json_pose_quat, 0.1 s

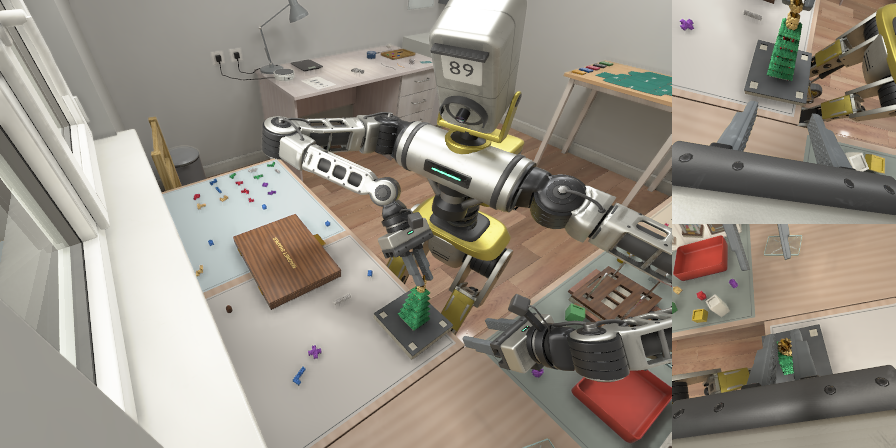R 286 80 181, 14 69 -71, 98 -20 0, 17. L 306 233 156, -14 -69 -71, -98 20 0, 60. Base. Camera 763 273 759, -54 -52 -66, -69 72 0
{"right": {"position": [0.286, 0.080, 0.181], "rotation": [0.243, -0.715, -0.584, -0.297], "gripper": 0.017}, "left": {"position": [0.306, 0.233, 0.156], "rotation": [0.294, 0.585, -0.716, 0.241], "gripper": 0.060}, "base": [0.000, 0.000, 0.000]}

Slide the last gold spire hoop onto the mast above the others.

{"right": {"position": [0.286, 0.080, 0.174], "gripper": 0.009}}
